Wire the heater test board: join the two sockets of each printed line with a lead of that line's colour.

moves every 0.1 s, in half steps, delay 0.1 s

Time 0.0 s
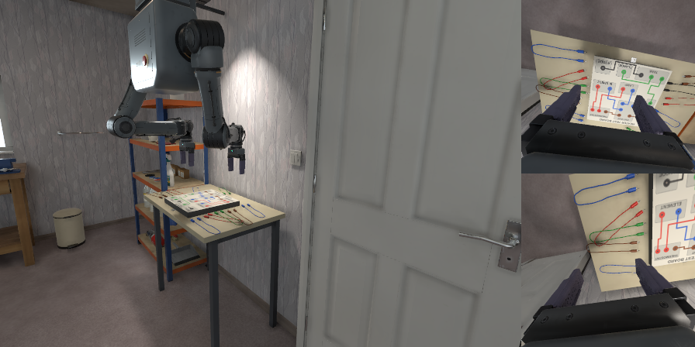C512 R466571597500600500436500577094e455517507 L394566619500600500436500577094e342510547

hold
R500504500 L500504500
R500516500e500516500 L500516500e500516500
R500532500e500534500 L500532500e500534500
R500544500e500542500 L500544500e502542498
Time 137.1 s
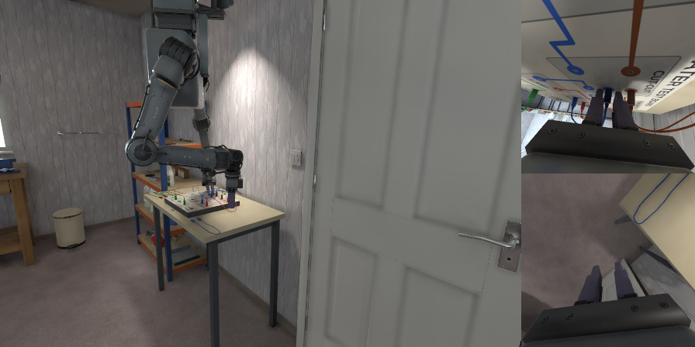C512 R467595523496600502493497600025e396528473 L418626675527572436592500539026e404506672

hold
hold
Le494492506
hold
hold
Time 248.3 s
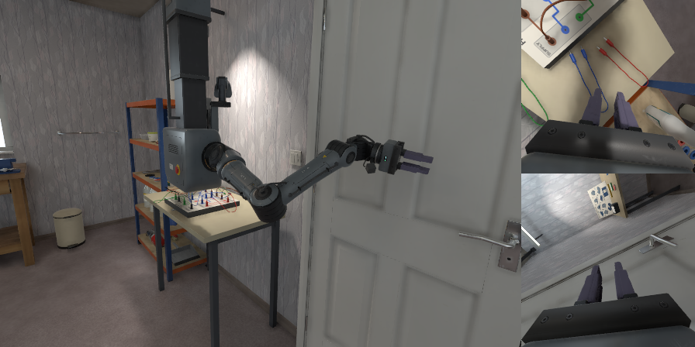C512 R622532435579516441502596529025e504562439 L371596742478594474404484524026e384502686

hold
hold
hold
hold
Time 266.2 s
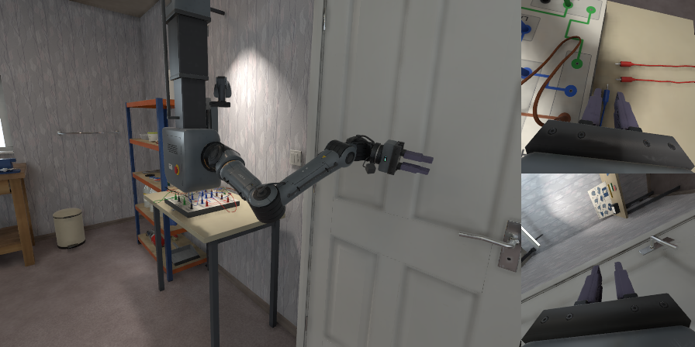C512 R622532435579516441502596529025e503562438 L381629713453579462437500578026e394518691

L498528498
L498520500
hold
hold
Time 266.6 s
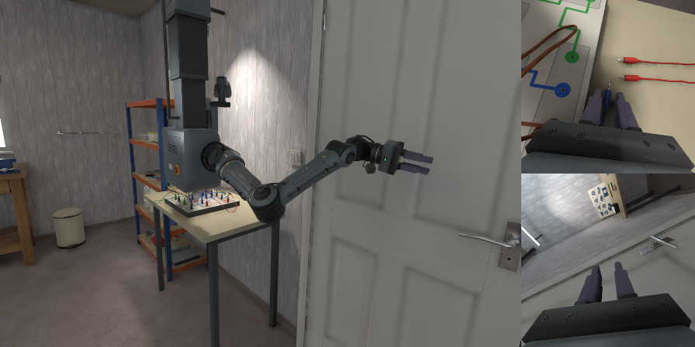C512 R622532435579516441502596529025e503562438 L380636713452578461437500577026e396523693

hold
hold
L500500500500500500475
hold
hold
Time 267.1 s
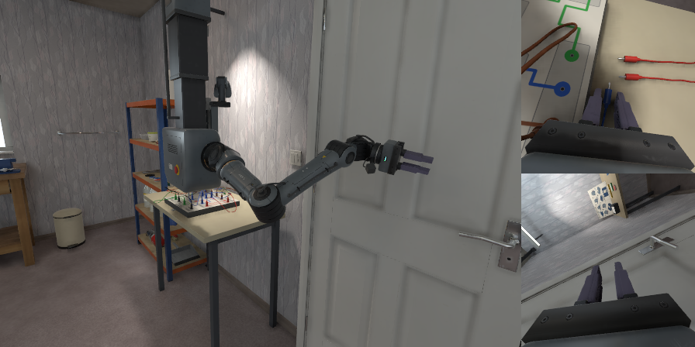C512 R622531435579516441502596529025e503562438 L380637713452578461437500577026e396523693

hold
hold
hold
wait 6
L500484502
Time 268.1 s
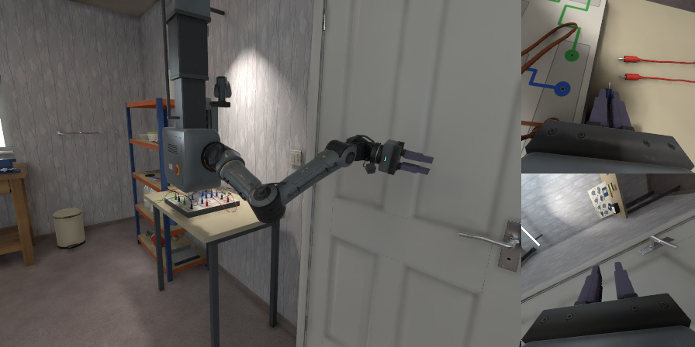C512 R622531435579516441502596529025e503562438 L381637713452578461437500577011e396523693

L502456504
L506436508504502494500
L508430510512504484500e440426479
L508434510519508476500e415420468
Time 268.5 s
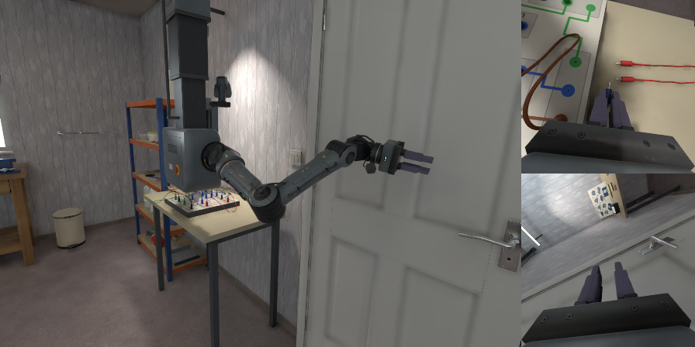C512 R622531435579516441502596529025e503562438 L381630713452579462437500578011e393517691

L506444506521512472500e411426460
L508454504521518470500e419428450
L508460502521522466500e425430442
L506464500521522462500e414442436
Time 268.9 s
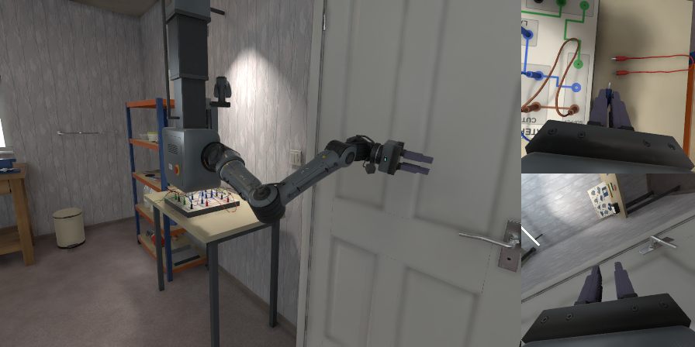C512 R622532435580516441502596529025e503563438 L383616715469593480445500584011e374500682

L504472498519524458500e404460432
L502478496519526458500
L502482494517526458500e406492432
L500488492515526458500e412502436
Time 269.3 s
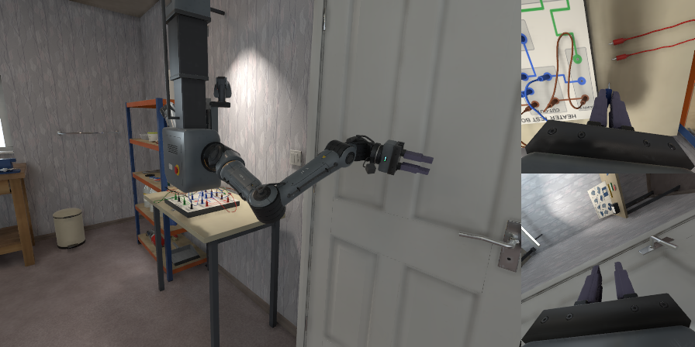C512 R622532435580516441502596529025e503563438 L384609715496600498462500592011e355490667

L498494492513526456500e427508442
L496496492509526456500
L494500492507528458500
L494504492505528458500
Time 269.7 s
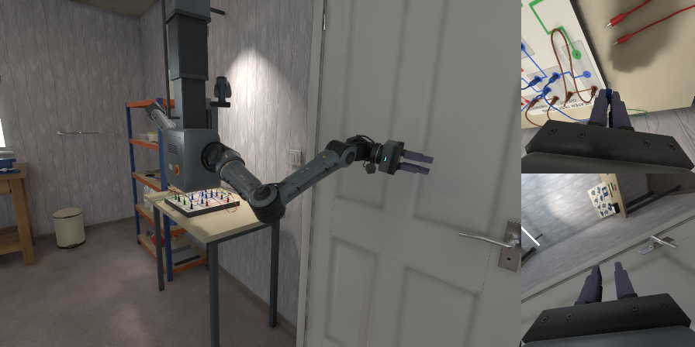C512 R622532435580516441502596529025e503563438 L384607713529595505482500598011e338491655

L496508492503528456500
L496512492501530456500
L498518492497530458500
L500524492495530460500
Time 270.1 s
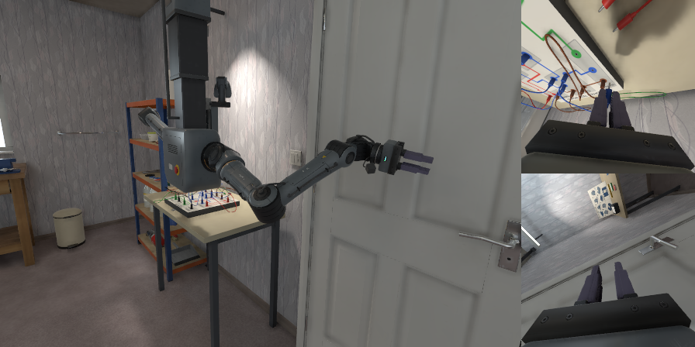C512 R622531435580516441502596529025e503562438 L383608711556583499502500600011e329500653

L506530486495530468500
L517538478495532478500
L527536471496524488500
L533526465
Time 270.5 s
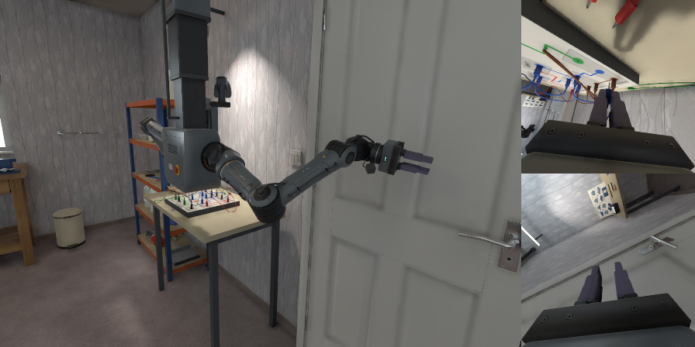C512 R621531435579516441502596529025e503562438 L384616708575563477529500596011e328514661

L527514467
L517506474
L510502486
hold
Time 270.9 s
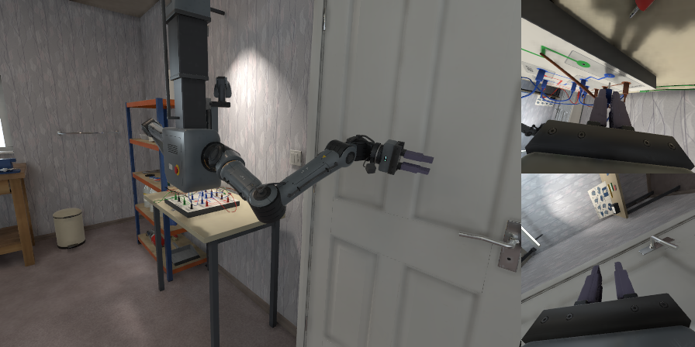C512 R622531435579516441502596529025e503562438 L390619701575561474533500595011e329515662

hold
hold
hold
hold
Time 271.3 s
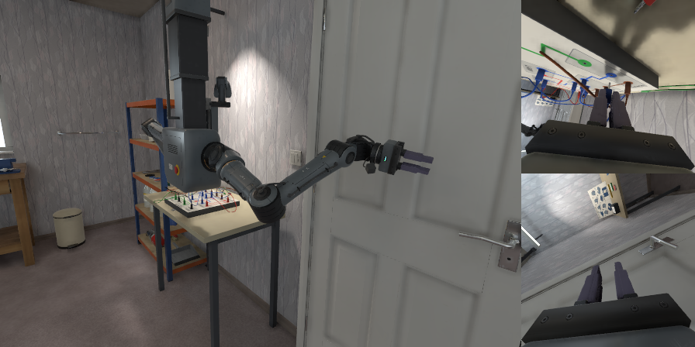C512 R622531435579516441502596529025e503562438 L391619700575561474533500595011e329515662

hold
hold
L502510502
L502518502
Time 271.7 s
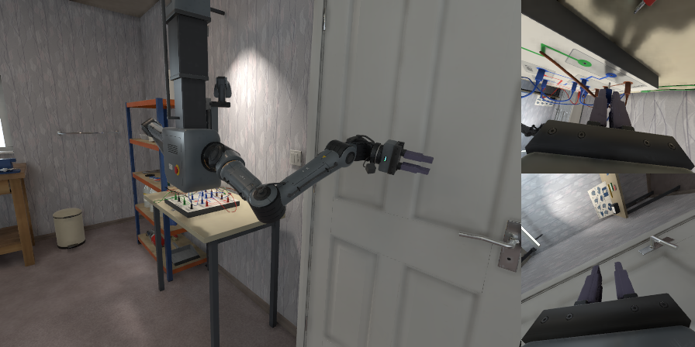C512 R622531435579516441502596529025e503562438 L391619700575561474533500595011e329515662

L502518502
L500516500
L500514500
L500512500
